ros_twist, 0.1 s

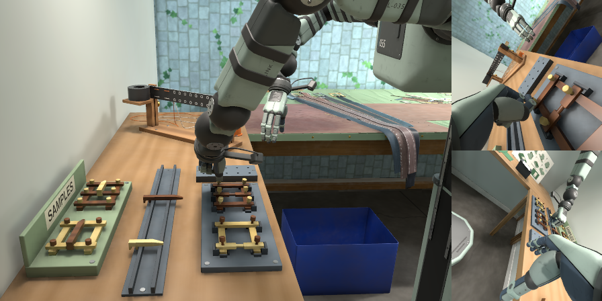R 328 -208 68, -1 0 -100, 36 93 -1, 81, tips 13 -10 103, 18 89 104, 3 90 105, -11 90 102. L 493 58 36, 11 -15 -98, -7 99 -16, 0, tips 29 -55 86, 17 -35 54, 4 -34 54, -8 -32 49. Base. Camera 440 859 399, 3 -94 -34, -100 -3 1

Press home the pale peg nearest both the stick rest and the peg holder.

right_twist: {linear: {x: 0.000, y: 0.000, z: 0.000}, angular: {x: 0.00, y: 0.00, z: 0.00}}
right_gripper: {position: 0.081}
right_thumb: {thumb_x: 0.000, thumb_y: 0.000, thumb_z: 0.000}
right_index: {index_x: 0.000, index_y: 0.000, index_z: 0.000}
right_middle: {middle_x: 0.000, middle_y: 0.000, middle_z: 0.000}
right_ring: {ring_x: 0.000, ring_y: 0.000, ring_z: 0.000}
left_twist: {linear: {x: -0.002, y: 0.000, z: -0.013}, angular: {x: 0.00, y: 0.00, z: 0.00}}
left_gripper: {position: 0.000}
left_thumb: {thumb_x: 0.000, thumb_y: 0.000, thumb_z: 0.000}
left_index: {index_x: 0.000, index_y: 0.000, index_z: 0.000}
left_middle: {middle_x: 0.000, middle_y: 0.000, middle_z: 0.000}
left_ring: {ring_x: 0.000, ring_y: 0.000, ring_z: 0.000}
cmd_vel: {linear: {x: 0.000, y: 0.000}, angular: {z: 0.00}}
